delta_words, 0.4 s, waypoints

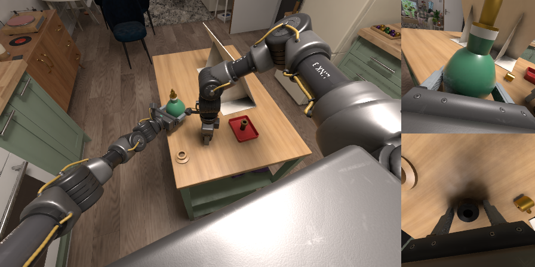R 30 635 436, 0 100 0, 9 0 100, 68. L -115 605 570, 53 22 82, 84 0 -55, 92. Base. Head -24 55. Camera 651, 0 82 58, 100 0 0

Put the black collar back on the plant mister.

R right 0 close 46 L right 0 tipaway 0 close 10 B500500500
